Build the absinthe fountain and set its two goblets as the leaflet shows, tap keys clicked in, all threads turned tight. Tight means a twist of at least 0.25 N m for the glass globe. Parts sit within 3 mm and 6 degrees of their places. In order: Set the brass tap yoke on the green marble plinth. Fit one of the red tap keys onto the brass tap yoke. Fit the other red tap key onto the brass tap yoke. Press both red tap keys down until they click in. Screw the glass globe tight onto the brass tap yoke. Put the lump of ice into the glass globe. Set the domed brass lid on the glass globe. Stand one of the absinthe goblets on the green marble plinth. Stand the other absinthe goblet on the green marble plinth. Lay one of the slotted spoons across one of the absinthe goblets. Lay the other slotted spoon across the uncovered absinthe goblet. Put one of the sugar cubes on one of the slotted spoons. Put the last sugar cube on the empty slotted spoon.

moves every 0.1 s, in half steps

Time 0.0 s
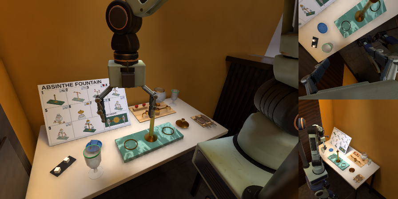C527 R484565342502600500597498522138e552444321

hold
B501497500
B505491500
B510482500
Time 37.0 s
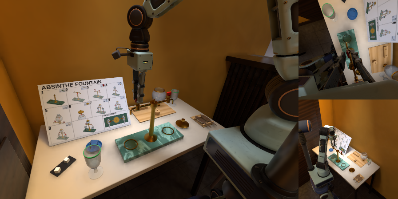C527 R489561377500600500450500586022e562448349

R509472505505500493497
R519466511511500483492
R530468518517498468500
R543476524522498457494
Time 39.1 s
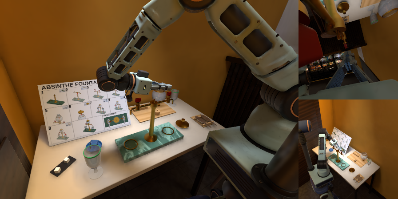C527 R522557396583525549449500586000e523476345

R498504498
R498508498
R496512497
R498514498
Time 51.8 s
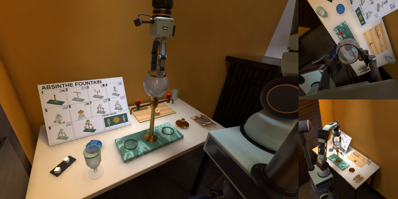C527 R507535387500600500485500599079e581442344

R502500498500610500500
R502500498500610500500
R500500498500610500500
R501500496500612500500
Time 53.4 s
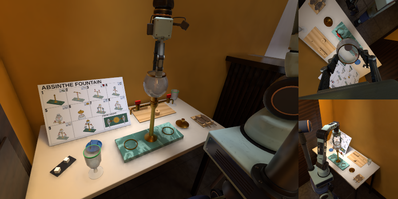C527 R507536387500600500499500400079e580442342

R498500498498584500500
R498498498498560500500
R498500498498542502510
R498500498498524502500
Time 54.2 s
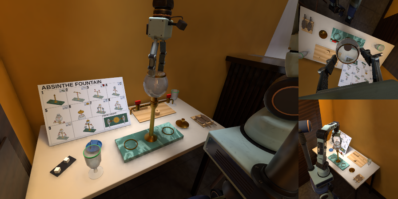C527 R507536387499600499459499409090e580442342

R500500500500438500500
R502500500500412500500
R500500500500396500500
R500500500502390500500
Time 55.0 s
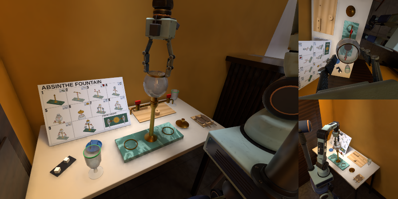C527 R507536387500600499589500455089e580442343

R500500500500386500500
R500500500500386500500
R500500500500390500500
R500500500500390500500
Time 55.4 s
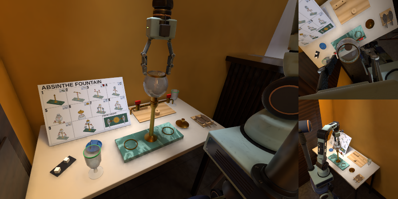C527 R507536387500600499593500537089e580442343

R500500500500388500500
R500500500502390500500
R500500500502388500500
R500500500500390500500
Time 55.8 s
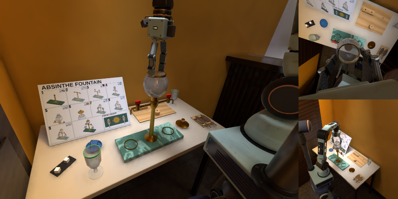C527 R507536387500600500536500593089e580442343

R500500500500390500500
R500500500500388500500
R500500500500388500500
R500500500500388500500e497500495
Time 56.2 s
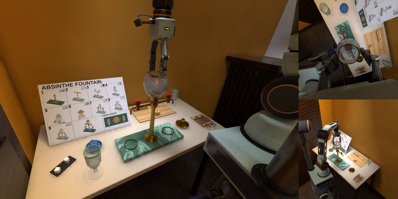C527 R507536387500600500455500589089e581442344

R500500500500392500500
R500500498500412500500
R502500502500434500500
R500500502500466500500
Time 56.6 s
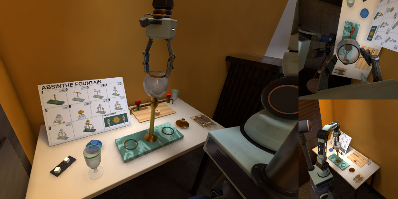C527 R507536387500600499413500549089e580442343

hold
R500500498
hold
R500500500500500500483
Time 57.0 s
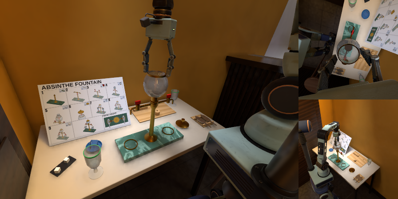C527 R507536387500600499412500548090e580442343

hold
hold
hold
hold
R500500500500500500492
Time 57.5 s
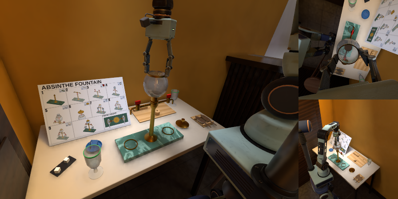C527 R507536387500600499412500548079e580442344

R500500500500508500500
R500500500500534500500
R500500500500562500500
R500500500500588500500
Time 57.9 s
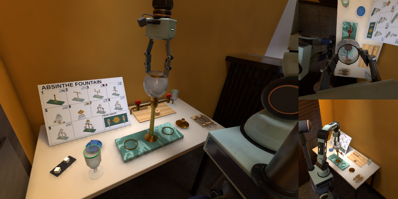C527 R507536387500600500426500568079e580442343

R502500498500604500500
R502500498500610500500
R502500498500610500500
R502500498500612500500
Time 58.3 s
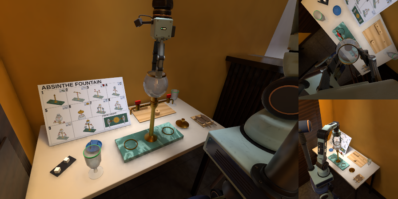C527 R507536387500600500497500600079e580442343

R502500498500612500500
R503500496498612500500
R503500496498610500500
R501500496498610500500
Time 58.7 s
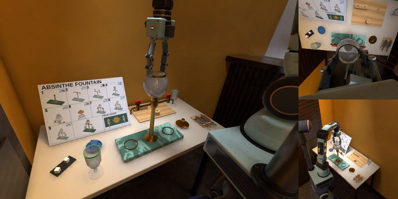C527 R507536388500600500572500570079e580442342

R501500496498610500500
R501500496498612500500
R501500496498612500500
R501500496498610500500
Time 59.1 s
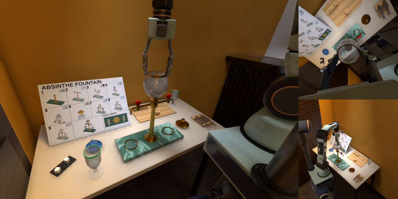C527 R507536388500600500600500494079e579442342

R499500496498610500500
R499500496498610500500
R499500496498610500500
R499500496498612500500
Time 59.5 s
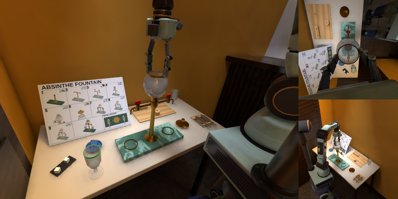C527 R507536388500600500563500422079e579442342

R499500496500612500500
R497500495500610500500
R496500497500606502500
R496500497500590502500
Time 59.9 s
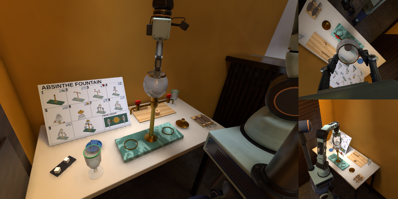C527 R507536387500600500486500401079e579442341

R496500497500564500511
R498500498498534500500
hold
hold
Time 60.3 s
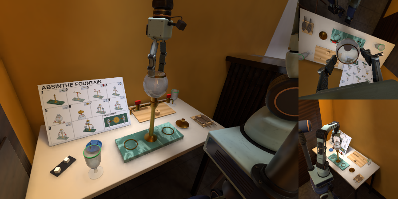C527 R507536387500600499456499410090e579442341

R500500500500490500500
R498500500502466500500
R500500500502438500500
R500500500500412500500
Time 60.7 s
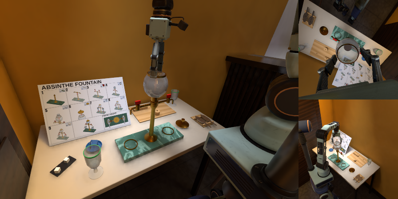C527 R507536387500600500480500402090e579442341

R500500500500396500500
R500500500500388500500
R500500500500390500500
R500500502500388500500
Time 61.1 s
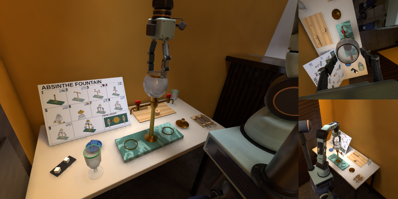C527 R507536387500600500556500417090e579442342

R500500500500390500500
R500500500500388500500
R500500500500390500500
R500500500500388500500
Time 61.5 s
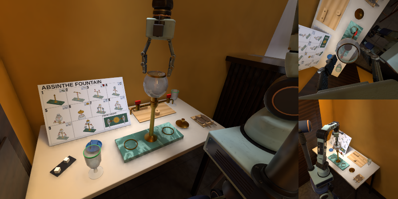C527 R507536387500600500599500485090e579442342

R500500500500388500500
R500500500500388500500
R500500500500388500500
R500500500500388500500
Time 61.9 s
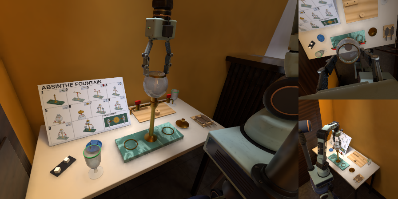C527 R507536387500600500577500563090e580442342

R500500500500388500500
R500500500500388500500
R500500500500388500500
R500500500500390500500
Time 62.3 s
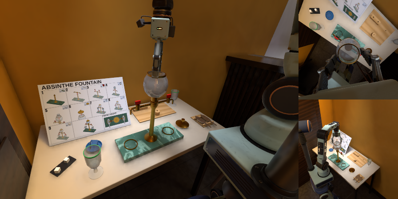C527 R507536387500600500505500600090e580442343

R500500500500388500500
R500500500500390500500
R500500500500396500500
R500500500500410500500
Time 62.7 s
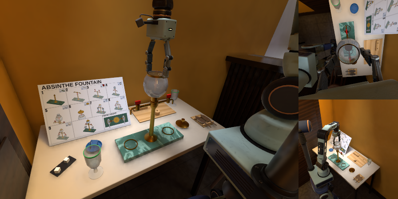C527 R507536387500600499431500572090e580442343

R500500500500434500500
R500500500500466500500
R500500500
hold
